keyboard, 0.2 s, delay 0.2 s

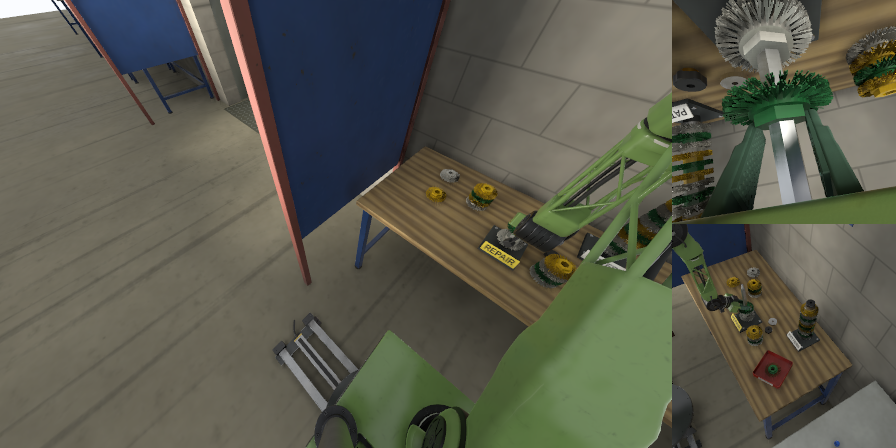R 697 663 483, 55 63 55, -70 0 71, 41. Base. Camera 801, 0 81 59, 100 0 0

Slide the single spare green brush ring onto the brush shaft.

> f11 x6
